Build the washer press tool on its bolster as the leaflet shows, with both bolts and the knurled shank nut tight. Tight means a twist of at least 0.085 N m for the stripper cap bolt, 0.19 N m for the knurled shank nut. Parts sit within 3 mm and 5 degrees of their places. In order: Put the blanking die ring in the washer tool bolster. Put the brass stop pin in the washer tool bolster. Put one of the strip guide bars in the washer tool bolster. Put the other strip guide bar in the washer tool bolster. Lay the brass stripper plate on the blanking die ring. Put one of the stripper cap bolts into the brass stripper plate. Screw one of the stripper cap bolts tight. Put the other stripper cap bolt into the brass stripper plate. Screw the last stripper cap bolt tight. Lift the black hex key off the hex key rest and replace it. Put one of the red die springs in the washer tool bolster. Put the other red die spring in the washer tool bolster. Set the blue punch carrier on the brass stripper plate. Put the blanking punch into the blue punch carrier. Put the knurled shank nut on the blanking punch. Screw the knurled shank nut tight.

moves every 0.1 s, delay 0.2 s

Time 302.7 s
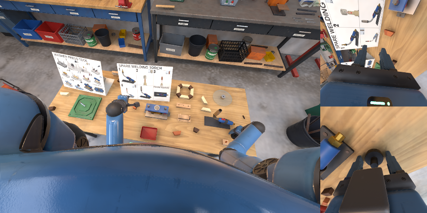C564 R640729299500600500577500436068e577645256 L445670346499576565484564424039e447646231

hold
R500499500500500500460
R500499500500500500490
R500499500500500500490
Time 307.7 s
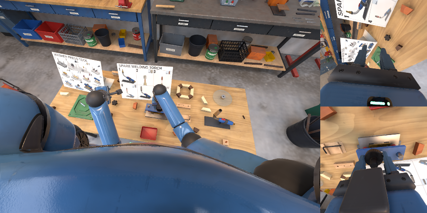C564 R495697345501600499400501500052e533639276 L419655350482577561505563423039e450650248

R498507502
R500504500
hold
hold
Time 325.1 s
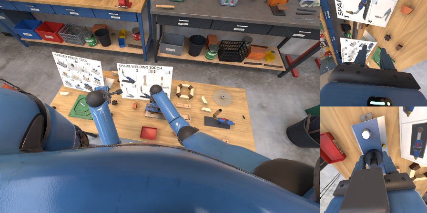C564 R492706349500600500543500591051e531637280 L419655350482577561505563423039e450650248

R500500500500558500500
R500500500500558500500
R500500500500557500500
R500500499500557500500
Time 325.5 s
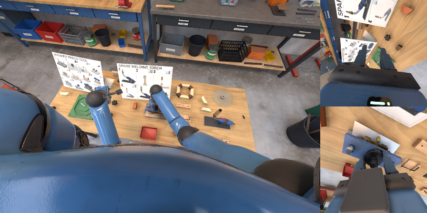C564 R492706349500600500594500534051e531637280 L419655350482577561505563423039e450650248

R500500499500558500500
R500500499500558500500
R500500500500557500500
R500499500500557500500
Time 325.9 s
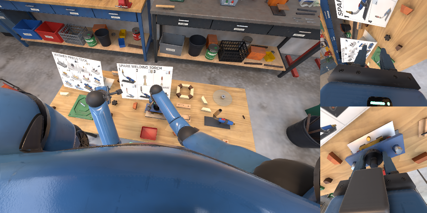C564 R493706349500600500586500449051e531638279 L419655350482577561505563423039e450650248

R500500500500558500500
R500500500500558500500
R500500500500557500500
R500500500500557500500
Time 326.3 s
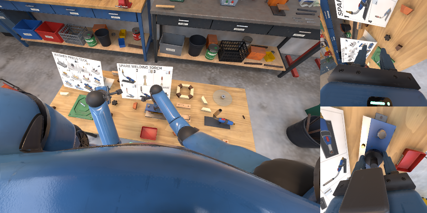C564 R493706349500600500515500401051e531637280 L419655350482577561505563423039e450650248

R500500500500554500500
R500500500500533500500
R500499500500511500500
hold
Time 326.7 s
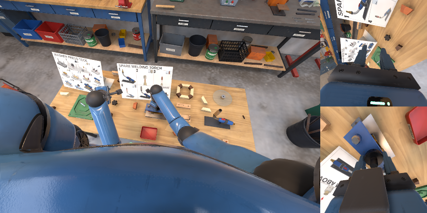C564 R493706349500600500431500428051e531638280 L419655350482577561505563423039e450650248

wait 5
R500498500500500500514
R500498500500499500508
hold
R500498500500495500500
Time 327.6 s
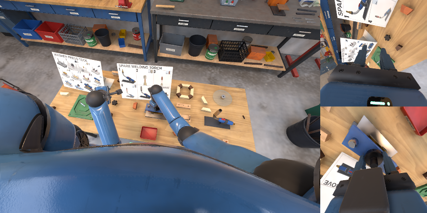C564 R493706349500600500428500431051e531638279 L419655350482577561505563423039e450650248

R500499499500476500500
R501501499500457500500
R500501500500448500500
R500500501500445500500
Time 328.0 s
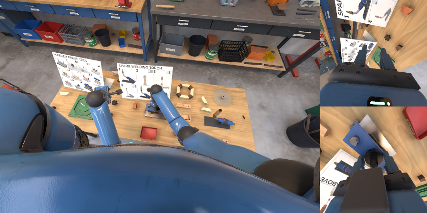C564 R493706349500600500448500414059e531638279 L419655350482577561505563423039e450650248

R500499500500445500500
R500500500500445500500
R500500500500445500500
R500499500500444500500
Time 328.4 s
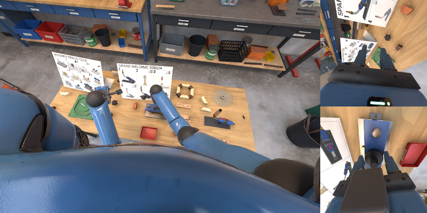C564 R493706349500600500519500402059e531638279 L419655350482577561505563423039e450650248

R500499499500444500500
R500500499500445500500
R500500500500445500500
R500500500500445500500
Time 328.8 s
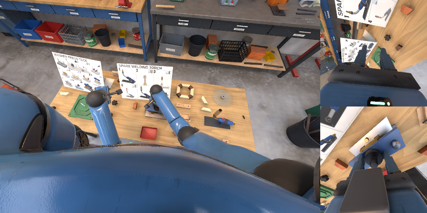C564 R493706349500600500586500450059e531638279 L419655350482577561505563423039e450650248

R500500500500445500500
R500500500500445500500
R500499500500445500500
R500499500500444499500
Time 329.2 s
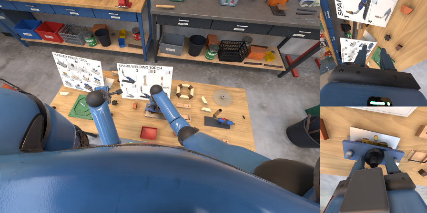C564 R493706349500600500591500542059e531638279 L419655350482577561505563423039e450650248

R500500500500445499500
R499500499500445500500
R500500499500445500500
R500500499500445500500
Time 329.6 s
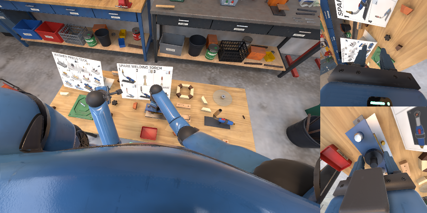C564 R493706349500600500528500596059e531637279 L419655350482577561505563423039e450650248

R500500500500445500500
R500500500500445500500
R500499500500444500500
R500499500500448500500
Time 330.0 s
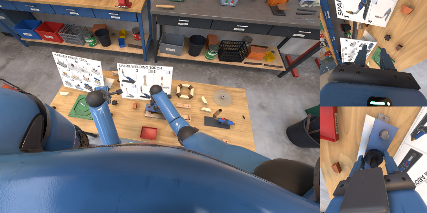C564 R492706349500600500447500584059e531637279 L419655350482577561505563423039e450650248

R501500500500468500500
hold
R500500499
hold
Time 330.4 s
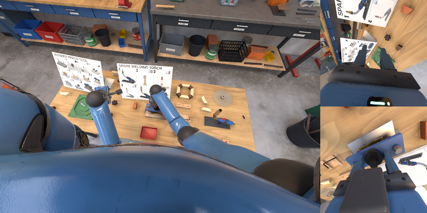C564 R493706349500600500408500539059e531638279 L419655350482577561505563423039e450650248

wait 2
R500499500500500500494
hold
R500500501500501501500
R500500500500505501500
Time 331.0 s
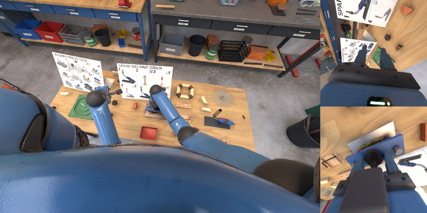C564 R493706349500600500408500539059e531638279 L419655350482577561505563423039e450650248

R500500500500524500494
R500500500500543500500
R500500500500552500494
R500500500500555500500
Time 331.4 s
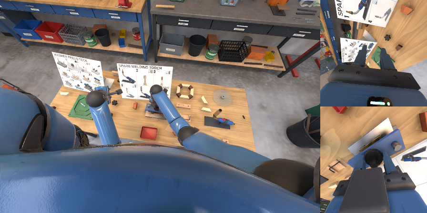C564 R492706349500600500421500562051e531638279 L419655350482577561505563423039e450650248

R500500500500555500500
R500500500500555500500
R500500500500556500500
R500500500500556500500
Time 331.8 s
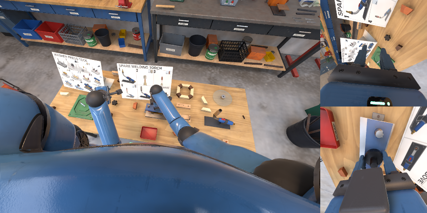C564 R492706349500600500504500600051e531638279 L419655350482577561505563423039e450650248

R500500500500555500500
R500500500499555500500
R500500500500556500500
R500500500500555500500
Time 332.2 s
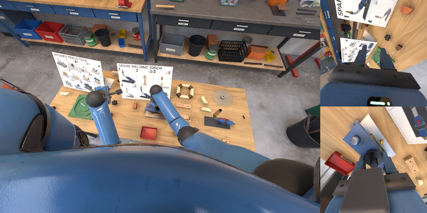C564 R492706349500600500578500563051e531637280 L419655350482577561505563423039e450650248

R500500500500555501500
R500500500500556501500
R500500500500555500500
R500500500500555500500
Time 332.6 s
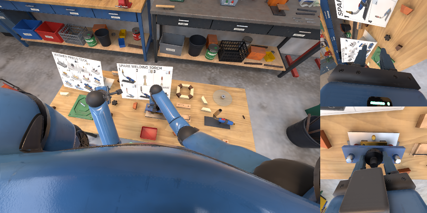C564 R493706349500600500600500493051e531637280 L419655350482577561505563423039e450650248

R500499500500555500500
R500499500500555500500
R500499500500556500500
R500499500500556500500
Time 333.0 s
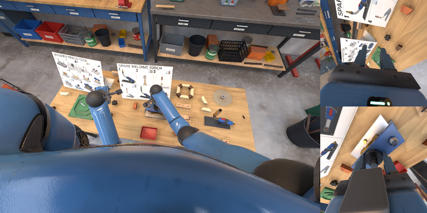C564 R493706349500600500561500421051e531637280 L419655350482577561505563423039e450650248

R500499500500555500500
R500499500501556500500
R500500500500557500500
R501500500500553500500
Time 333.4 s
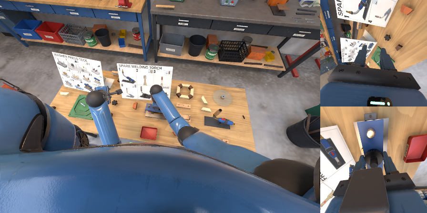C564 R493706349500600500481500402051e531638280 L419655350482577561505563423039e450650248

R501500500500533500500
R500500500499512500500
R500500500500503500504
hold
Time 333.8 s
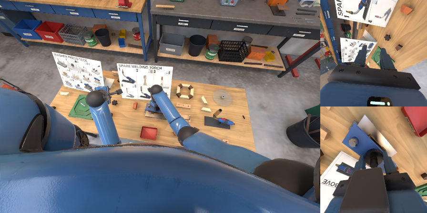C564 R493706349500600500429500430052e531638279 L419655350482577561505563423039e450650248

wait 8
R500501500
hold
hold
R501501500500501500514
R501501500500501500507
hold
R500500500
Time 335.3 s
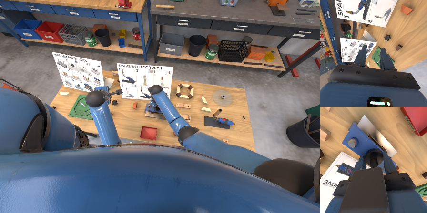C564 R493706349500600500428500430059e531638279 L419655350482577561505563423039e450650248

hold
hold
hold
hold
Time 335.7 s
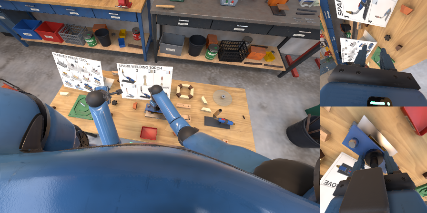C564 R493706349500600500428500431059e531638279 L419655350482577561505563423039e450650248

R500494500 L500500500500500500521
R500486500
R501478500
R502471500501500500500
R508471499503501500500 L500499499
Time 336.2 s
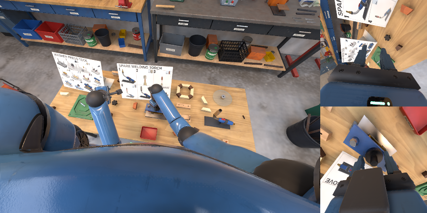C564 R493703349500600500428500431059e531638279 L419655350482577561505563423046e450650248

R517476498506503500500
R529486498510504501500
R540496498514505502500
R548503498518506502500
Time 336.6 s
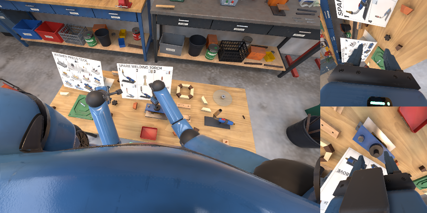C564 R498690348499600508426505433059e537642272 L419655350482577561505563423060e450650248

R551507498520506502500
R550508498519506503500
R547507498518505503500
R545506497517505503500
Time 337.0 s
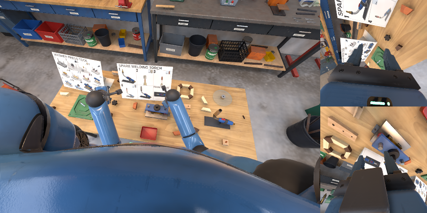C564 R519692348497594534420518443059e549649251 L419655350482577561505563423060e450650248

R546506497517505503500
R550507497515506502500
R552508495511507501500
R548508495507507499500
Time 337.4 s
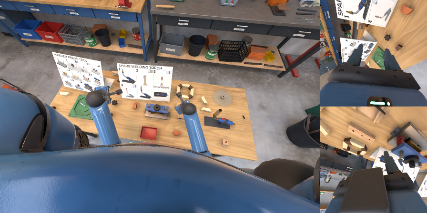C564 R537694347496584555415526454059e554650236 L419655350482577561505563423060e450650248

R540507495504507498500
R527505496501506498500
R516503498500504499500
R508502500
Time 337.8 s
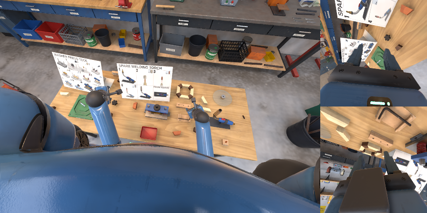C564 R557697344502577564411531466059e552649227 L419655350482577561505563423060e450650248

hold
hold
hold
hold
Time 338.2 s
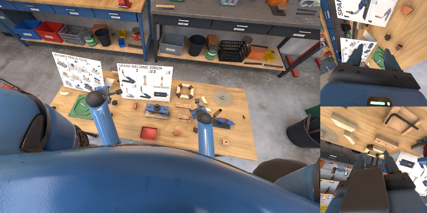C564 R562698344505577564410532469059e552649227 L419655350482577561505563423060e450650248

hold
hold
hold
hold
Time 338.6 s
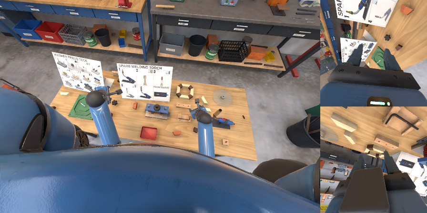C564 R562698344505577564410532469059e552649227 L419655350482577561505563423060e450650248

hold
hold
hold
hold
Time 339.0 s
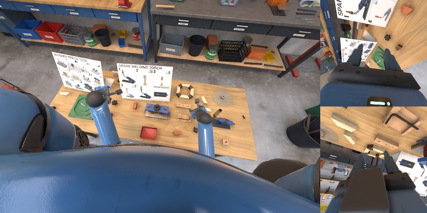C564 R562698344505577564410532469059e552649227 L419655350482577561505563423060e450650248

done
